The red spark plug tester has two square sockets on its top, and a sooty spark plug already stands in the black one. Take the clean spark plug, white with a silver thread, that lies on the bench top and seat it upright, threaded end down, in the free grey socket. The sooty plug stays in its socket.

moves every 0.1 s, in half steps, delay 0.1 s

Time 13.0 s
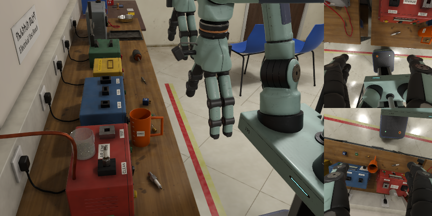C530 R516580489500600500528500404153t500408677i515590678m485590678e593518533 L526588400500600500472500596152t500592677i515409678m485409678e613520381

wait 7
L500500500
hold
hold
R499504494500502500500t500504500i500497500m500497500
R498510488500508500500t500507500i500493500m500493500
R496520474498516500500t500510500i500490500m500490500
R493532461496522501500t500510500i500490500m500490500
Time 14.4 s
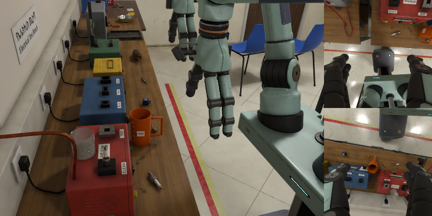C530 R515582487500600500522500402145t500415677i515583679m485583679e592518532 L526588400500600500472500596152t500592677i515409678m485409678e613520381

R489544449496526501500t500509500i500490500m500490500
R488554439496528503500t500507499i500490499m500490499
R487560435496530503500t500506499i500490499m500490499
R489562435496530503500t500506500i500490500m500490500
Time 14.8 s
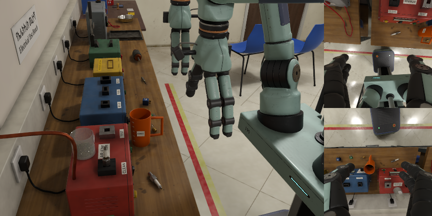C530 R513593475499600498502498400121t500426677i515569678m485569678e587518527 L526588400500600500472500596152t500592677i515409678m485409678e613520381

R487564435496530503500t500507500i500490500m500490500
R487566435494530503500t500508500i500489500m500489500
R487568437494530503500t500508500i500488500m500488500
R488570439494528501500t500508500i500488500m500488500
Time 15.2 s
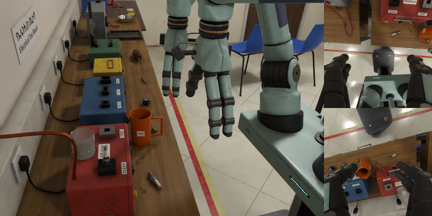C530 R510607461497600496479496402100t500435677i515557678m485557678e580519518 L526588400500600500472500596152t500592677i515409678m485409678e613520381

R488570441494528501500t500508500i500488498m500488498
R487572445496530503500t500509500i500489493m500489493
R489574447496530503500t500509500i500489488m500489488
R489576449494530503500t500509500i500490485m500490485
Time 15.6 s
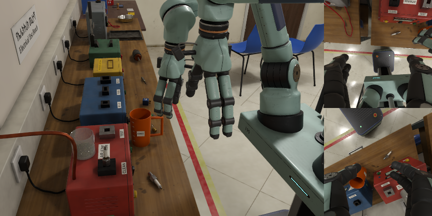C530 R507622449496600495459493409074t500445677i515541671m485541671e573522508 L526588400500600500472500596152t500592677i515409678m485409678e613520381

R488580453494530503500t500509496i500490489m500490489
R488582455494530503500t500510491i500490494m500490494
R489582457496530503500t500511487i500490498m500490498
R489584461496530503500t500510486i500494499m500494499
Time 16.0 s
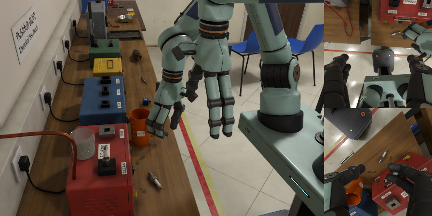C530 R505640439493600494440491421048t500458668i515529660m485529660e566526497 L526588400500600500472500596152t500592677i515409678m485409678e613520381

R490586467496530503500t500510491i500495500m500495500e476524441
R491586473494528503500t500509495i500497500m500497500e478526443
R492584479494528503500t500507499
R493580483496528503500t500506500
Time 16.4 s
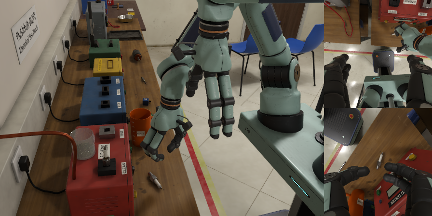C530 R503658433490599493424488436032t500470659i515524660m485524660e561532485 L526588400500600500472500596152t500592677i515409678m485409678e613520381

R494570487496524503500t500505500
R497558492496516503500t500504499i500499499m500499499
R497542496498510500500t500501500i500499500m500499500
R500528498t500501500i500500501m500500501
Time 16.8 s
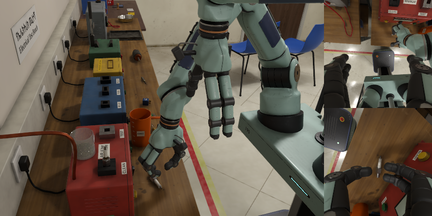C530 R502671431489599493417487447026t500475658i515523660m485523660e557538477 L526588400500600500472500596152t500592677i515409678m485409678e613520381

R498514500i500501500m500501500
R500506500
hold
hold
R500502500
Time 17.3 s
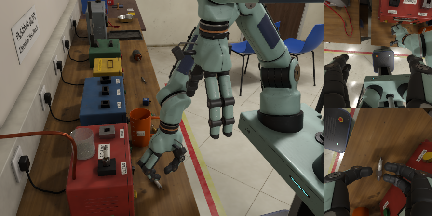C530 R502673431489599493416487447027t500475659i515524660m485524660e556539476 L526588400500600500472500596152t500592677i515409678m485409678e613520381

R492508499
R486518498500502502500
R483530497500504502500
R485536496
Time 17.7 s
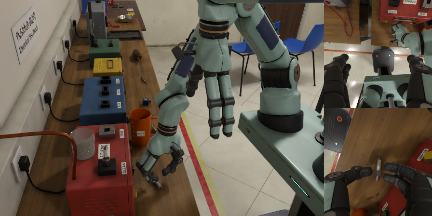C530 R500676431488599493416486448027t500475659i515524660m485524660e554541474 L526588400500600500472500596152t500592677i515409678m485409678e613520381

R489534498498502500500
R496530499
R498522498
R500514498
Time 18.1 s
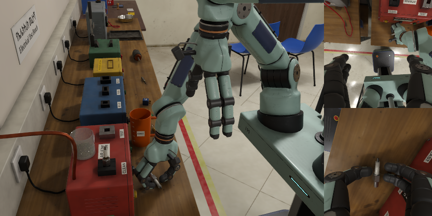C530 R498683430488599493415486449026t500475658i515524660m485524660e550545472 L526588400500600500472500596152t500592677i515409678m485409678e613520381

R500508498
Rt500499501
hold
Rt500498502
R498504500t500499502i500499500m500499500
R498502500t500503501i500495500m500495500
hold
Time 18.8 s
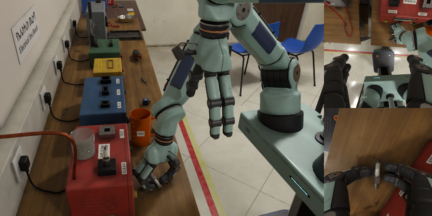C530 R498683430488599493415486449026t500476657i515524660m485524660e550546472 L526588400500600500472500596152t500592677i515409678m485409678e613520381

R500500500t500503501i500495500m500495500
R500500500t500502501i500495500m500495500
Rt500502501i500495500m500495500
Rt500503501i500495500m500495500
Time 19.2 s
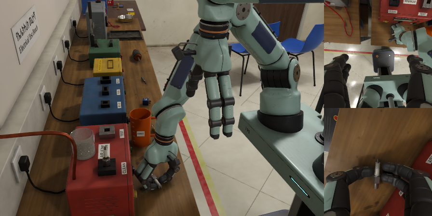C530 R498683430488599493415486449016t500480658i515517660m485518660e550546472 L526588400500600500472500596152t500592677i515409678m485409678e613520381

Rt500498501i500495500m500501500
Ri500495500
Ri500495500
R500502500i500495500
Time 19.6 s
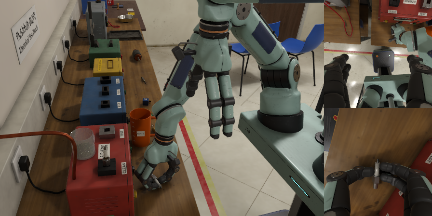C530 R498683430488599492415486449013t500480658i515512660m485518660e550546472 L526588400500600500472500596152t500592677i515409678m485409678e613520381

Rt500501500i500501500m500499500
Rt500504499i500499499m500497499
Rt500506498i500497498m500495498
Rt500507497i500495497m500494497
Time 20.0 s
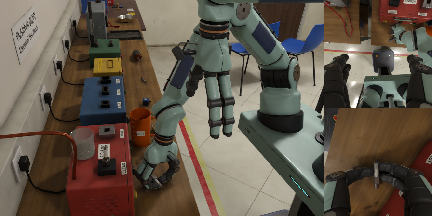C530 R498683430488599492415486449010t500481658i515510660m485517660e550546472 L526588400500600500472500596152t500592677i515409678m485409678e613520381

hold
Rt500506498i500495498m500493498
R500498500
R500496500t500506498
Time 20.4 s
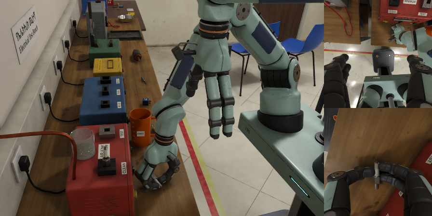C530 R498683430488599492415486449008t500482658i515509659m485516660e550546472 L526588400500600500472500596152t500592677i515409678m485409678e613520381

R500492500t500507497i500494497m500493497
R500484500
R502472502496502499500
R503458504489504498500
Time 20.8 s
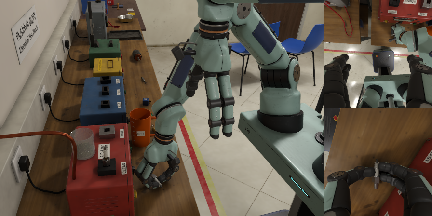C530 R498680430488599492415485449008t500482658i515509660m485516660e551544474 L526588400500600500472500596152t500592677i515409678m485409678e613520381

R501432506479508495500
R501410506471512495500
R499398508468514493500
R497396509466512494500
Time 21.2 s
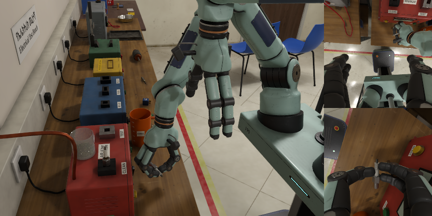C530 R498665431489597477412480458008t500482658i515509660m485516660e554535493 L526588400500600500472500596152t500592677i515409678m485409678e613520381

R493400509464512492500
R490404510464514492500
R484408511464514492500
R480412514464512494500
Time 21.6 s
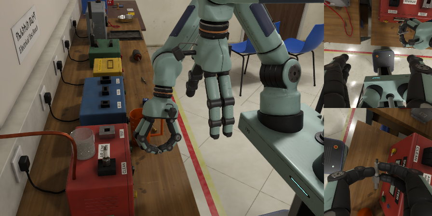C530 R497644432490589455407476472008t500482658i515509660m485516660e558530514 L526588400500600500472500596152t500592677i515409678m485409678e613520381

R472420517464512494500
R465428518464514492500
R457438520464514492500
R449448523464512492500
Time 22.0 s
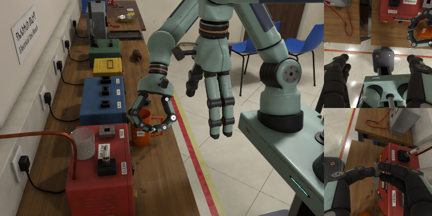C530 R490627435488575435404475488008t500482658i515509660m485516660e560531529 L526588400500600500472500596152t500592677i515409678m485409678e613520381

R444462526464512494500
R440474527464514494500
R442484526464514494500
R441492524464514494500
